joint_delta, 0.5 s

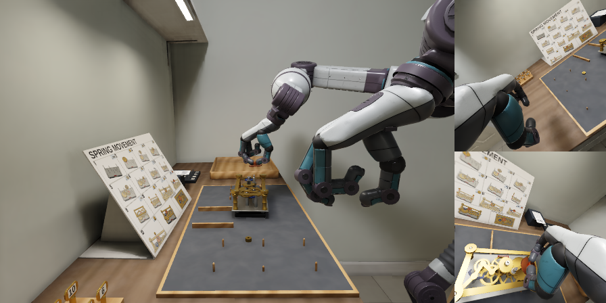R joints 131 36 -110 113 -119 89 -66, 724 -108 149, -1 0 -100, 83 -56 -1, 1, tips 24 41 133, 28 69 136, 9 56 79. L joints 145 88 -114 118 75 -59 29, 636 473 211, 0 1 -100, -100 9 0, 18, tips 24 -31 133, 25 -85 135, 9 -54 93. Torso joints 427. Base. Camera 794 851 357, 3 -99 -16, -100 -2 -3

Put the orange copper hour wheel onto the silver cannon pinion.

R477459502470503525554499t501508497i501491496m500500500 L500501500499501502498499t500500500i500499500m500500500 B500500500
